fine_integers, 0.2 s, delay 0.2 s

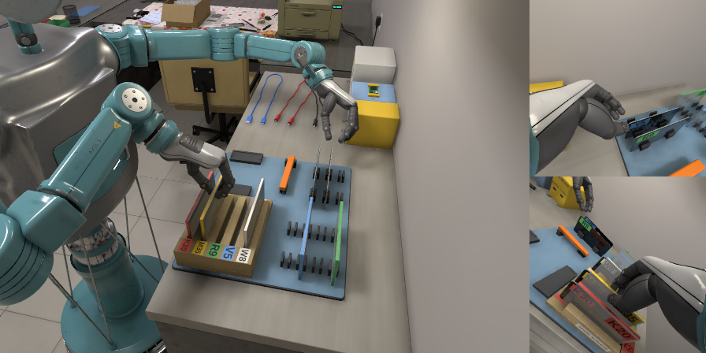R 494 -71 104, 12 2 -99, 98 17 12, 1, tips 17 40 122, 23 57 124, 5 56 123. L 689 203 95, 2 -71 -71, -100 -7 4, 15, tips 14 -32 124, 21 -62 126, 5 -62 125. Base. Camera 751 -537 586, -24 72 -65, 95 31 0
49400,-7104,10450,19639,23448,1362,142,1733,3997,12231,2287,5679,12360,496,5600,12270,68861,20334,9484,18295,-16804,7176,1533,1401,-3183,12430,2101,-6218,12561,458,-6213,12490,0,0,0

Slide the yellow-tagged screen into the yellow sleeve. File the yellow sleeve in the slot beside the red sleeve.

49413,-7120,9701,19635,23445,1363,0,1884,5685,11477,2148,4761,11978,501,4767,11822,68864,20331,9490,18286,-16796,7184,1516,1418,-3184,12434,2162,-6166,12473,464,-6223,12430,1,-11,0
